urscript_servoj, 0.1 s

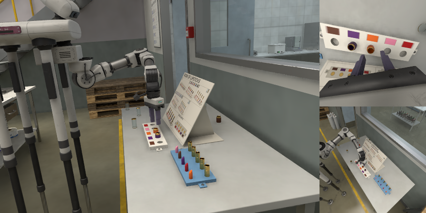R joints -23 104 96 119 81 78 62, 583 -250 74, 0 0 -100, -40 92 0, 44. Torso joints 652. Base. Camera 436 -1405 459, 14 95 -26, 98 -17 -7
servoj([-0.4029, 1.8149, 1.6758, 2.0830, 1.4082, 1.3640, 1.0808])
rq_move(154)
set_torso([0.652])
set_base([0.000, 0.000, 0.0000])

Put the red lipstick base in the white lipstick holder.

servoj([-0.5119, 1.8496, 1.5996, 2.0969, 1.3445, 1.4091, 1.2122])
set_base([0.000, 0.000, -0.0001])
